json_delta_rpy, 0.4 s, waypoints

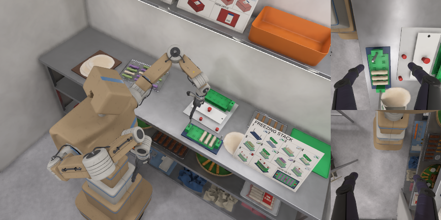R 281 -33 242, 0 0 -100, 0 100 0, 126, tips 0 -74 146, 0 74 147. L 317 512 177, 0 0 -100, 0 100 0, 103, tips 0 60 146, 0 -60 147. Base. Camera 583 -491 1414, -27 57 -78, 84 53 9

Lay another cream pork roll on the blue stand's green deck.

{"right": {"position": {"x": 0.7, "y": 0.1, "z": -0.2}}, "left": {"position": {"x": 0.6, "y": 0.1, "z": -0.1}, "grip": 0.83, "thumb": {"thumb_x": 0.0, "thumb_y": 0.2, "thumb_z": 0.0}, "index": {"index_x": 0.0, "index_y": -0.3, "index_z": -0.1}}, "base": {"forward": -108.9, "left": 40.4, "turn_left": -0.2}}
